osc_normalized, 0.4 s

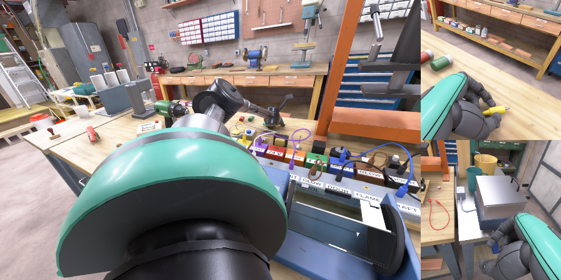R 427 -308 282, -13 46 -88, 96 29 1, 11, tips 15 28 124, 15 65 125, 7 43 74, -10 41 66, -22 39 59. L 523 788 11, 69 13 -71, 16 -99 -3, 1, tips 18 -37 122, 17 -62 124, 7 -43 67, -10 -41 59, -21 -40 54. Base. Head 80 30. Camera 68 87 425, 10 85 -51, 98 -18 -12

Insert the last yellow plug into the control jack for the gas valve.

[0.000, 0.000, 0.000, 0.000, 0.000, 0.000, 0.78, 0.000, 0.000, 0.000, 0.000, 0.000, 0.000, 0.000, 0.000, 0.000, 0.000, 0.000, 0.000, 0.000, 0.000, 0.000, 0.004, 0.003, 0.138, 0.000, 0.000, 0.000, 1.00, 0.000, 0.000, 0.000, 0.000, 0.000, 0.000, 0.000, -0.007, -0.018, -0.006, -0.010, -0.020, -0.002, -0.006, -0.009, 0.001, -0.001, -0.001, 0.000, 0.000]
